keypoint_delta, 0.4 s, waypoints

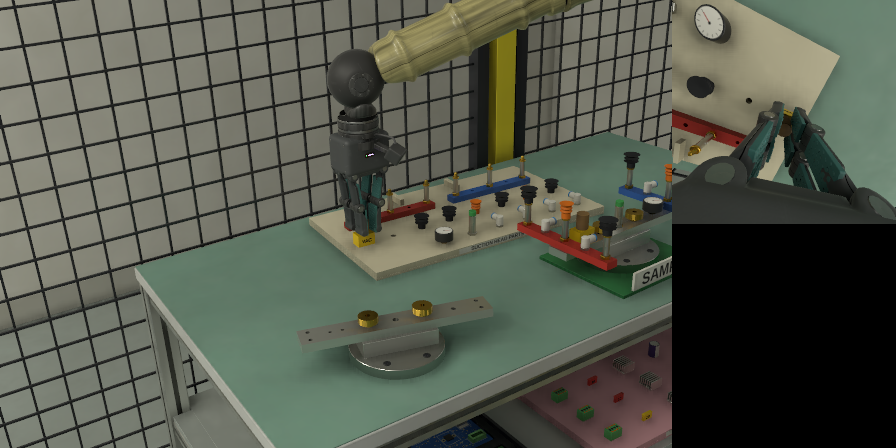R 9 513 1162, -1 100 0, -84 -1 -54, 13. Base. Camera 570, -3 41 91, 100 7 0

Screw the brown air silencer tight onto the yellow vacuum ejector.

R500500499491501488507501514
